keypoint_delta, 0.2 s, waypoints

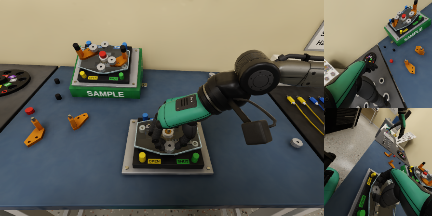R 36 309 207, -3 100 -1, -100 -3 9, 19, tips 14 30 124, 23 65 125, 7 64 125, -10 43 56, -22 42 51. L -442 225 211, 0 100 0, 10 0 -100, 96, tips 15 12 123, 21 -106 124, 4 -106 125, -13 -107 122, -28 -104 102. Base. Head -16 32. Camera 379, 4 69 73, 100 -5 0

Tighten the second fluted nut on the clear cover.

R499500498483500503515501501t504512497i499493498m500495498r500501500l501500500 L500499500500501501500501501t500500500m500500500 B500500500 E499500
